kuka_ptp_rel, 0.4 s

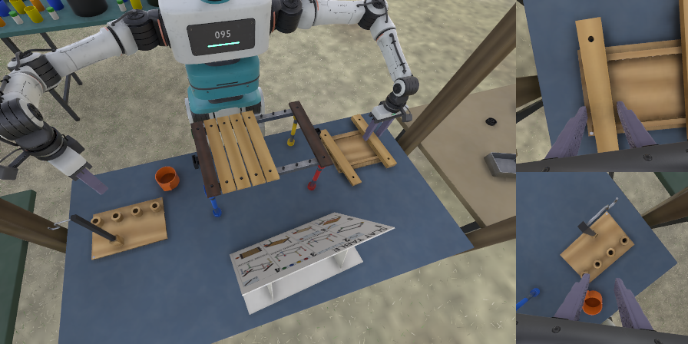R joints 89 64 -71 85 88 -109 68, 474 -433 253, -1 0 -100, -74 -68 1, 46. L joints 72 87 -91 86 91 -70 4, 365 576 42, 0 0 -100, 9 -100 0, 56. Torso joints 388. Base. Camera 880 -90 854, -48 15 -86, 25 97 3

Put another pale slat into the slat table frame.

L: PTP_REL {A1 0.12, A2 0.10, A3 0.14, A4 0.12, A5 -0.03, A6 -0.25, A7 0.02}
L: GRIP(32.9)
